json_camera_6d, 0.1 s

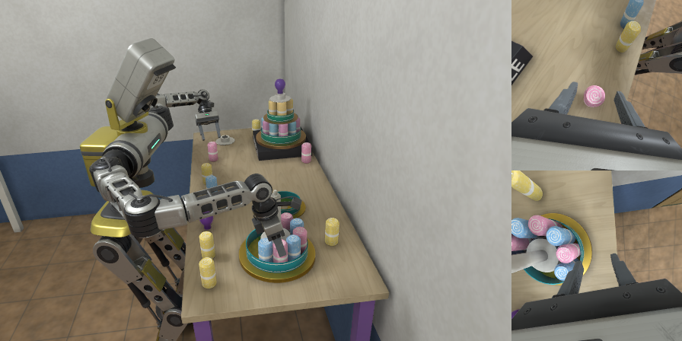R 66 214 1125, 29 81 51, 22 47 -86, 51. L -218 -166 1929, 24 96 -17, -95 19 -26, 68. Base. Camera 1707, -5 -87 -48
{"right": {"position": [0.066, 0.214, 1.125], "rotation": [0.932, -0.361, 0.042, 0.219, 0.466, -0.857], "gripper": 0.051}, "left": {"position": [-0.218, -0.166, 1.929], "rotation": [0.215, -0.222, -0.951, -0.948, 0.188, -0.258], "gripper": 0.068}, "base": [0.000, 0.000, 0.000]}

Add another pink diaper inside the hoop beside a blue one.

{"right": {"position": [0.066, 0.214, 1.125], "rotation": [0.932, -0.361, 0.042, 0.219, 0.466, -0.857], "gripper": 0.051}, "left": {"position": [-0.218, -0.164, 1.930], "rotation": [0.216, -0.220, -0.951, -0.947, 0.189, -0.259], "gripper": 0.068}, "base": [0.000, 0.000, 0.000]}
